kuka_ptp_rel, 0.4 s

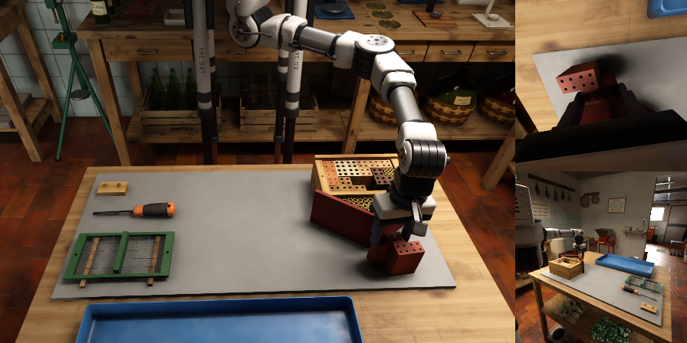R joints -58 92 93 65 87 88 -14, 820 280 95, 0 0 -100, 12 -99 0, 58. Torso joints 641. Base. Camera 1328 -45 754, -74 5 -67, 5 100 2

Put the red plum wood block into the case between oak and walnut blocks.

PTP_REL {A1 0.10, A2 3.29, A3 -1.98, A4 -0.47, A5 -2.14, A6 3.21, A7 0.29}
GRIP(48.4)
